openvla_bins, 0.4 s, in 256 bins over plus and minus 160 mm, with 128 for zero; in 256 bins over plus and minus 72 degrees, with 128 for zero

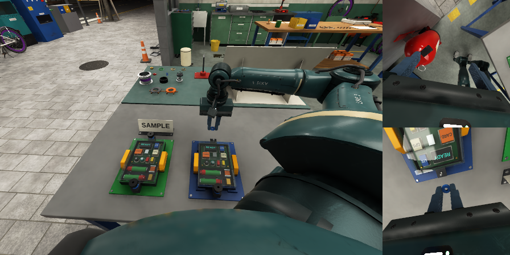R 86 -3 565, 0 72 70, -100 -5 5, 18. L -568 185 156, 0 72 69, 80 -42 43, 110. Base. Head -37 44. Camera 479, 0 -72 -69

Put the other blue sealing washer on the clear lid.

133 147 128 128 128 128 1 128 128 128 128 128 128 255 128 128 128 128 128
